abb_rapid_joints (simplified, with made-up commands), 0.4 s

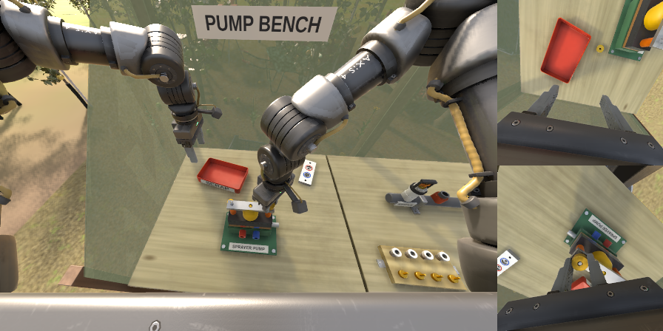R joints 120 2 -119 131 -50 7 -11, 357 -64 194, 0 1 -100, -69 72 1, 27. L joints 118 21 -117 102 -69 22 74, 528 172 256, 0 0 -100, -100 9 0, 78. Torso joints 778. Base. Head 0 50. Camera 128 0 650, 64 0 -77, 0 -100 0
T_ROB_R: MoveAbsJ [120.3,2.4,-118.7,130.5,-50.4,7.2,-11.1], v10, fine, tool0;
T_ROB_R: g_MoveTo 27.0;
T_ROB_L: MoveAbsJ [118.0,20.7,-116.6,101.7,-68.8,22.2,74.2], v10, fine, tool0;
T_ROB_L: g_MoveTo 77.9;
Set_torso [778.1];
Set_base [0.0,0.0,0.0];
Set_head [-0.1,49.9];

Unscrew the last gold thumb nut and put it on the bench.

T_ROB_R: MoveAbsJ [120.7,2.4,-118.8,130.5,-50.1,7.8,-64.8], v10, fine, tool0;
T_ROB_R: g_MoveTo 0.0;
T_ROB_L: MoveAbsJ [118.1,20.7,-116.6,101.8,-68.9,22.3,74.3], v10, fine, tool0;
Set_torso [777.0];
Set_base [0.1,0.0,0.0];
